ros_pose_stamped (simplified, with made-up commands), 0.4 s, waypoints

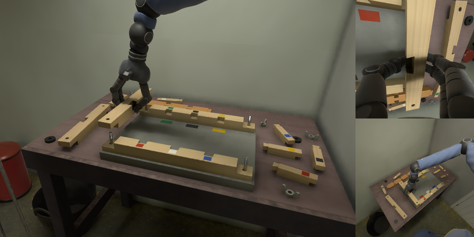R 624 -179 132, 1 23 -97, 3 97 23, 40, tips 0 -32 176, 15 31 178, -15 31 178. Base. Camera -142 -558 499, 87 22 -45, 26 -97 3
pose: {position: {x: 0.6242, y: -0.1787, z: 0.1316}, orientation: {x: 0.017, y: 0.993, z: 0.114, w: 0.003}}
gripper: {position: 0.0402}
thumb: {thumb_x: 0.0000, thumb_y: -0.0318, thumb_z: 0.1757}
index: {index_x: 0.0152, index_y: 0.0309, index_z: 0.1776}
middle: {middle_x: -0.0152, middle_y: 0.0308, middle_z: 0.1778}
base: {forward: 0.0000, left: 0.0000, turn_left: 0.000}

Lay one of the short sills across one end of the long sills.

pose: {position: {x: 0.6225, y: -0.1829, z: 0.1177}, orientation: {x: 0.017, y: 0.994, z: 0.111, w: 0.000}}
gripper: {position: 0.0257}
thumb: {thumb_x: 0.0000, thumb_y: -0.0030, thumb_z: 0.1649}
index: {index_x: 0.0152, index_y: 0.0075, index_z: 0.1707}
middle: {middle_x: -0.0152, middle_y: 0.0074, middle_z: 0.1708}
base: {forward: 0.0000, left: 0.0000, turn_left: -0.001}
